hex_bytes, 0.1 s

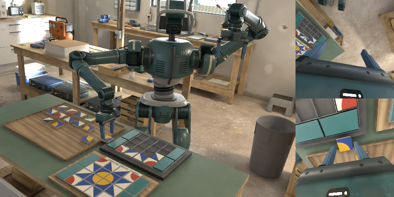R -150 699 1257, 5 100 -3, -57 0 -82, 57. L 415 292 1354, 0 100 -1, 100 0 5, 110. Base. Camera 750, 3 37 93, 100 -7 0

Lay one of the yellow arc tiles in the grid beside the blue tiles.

7F380482D8008008007BA800800800800800800000800800800
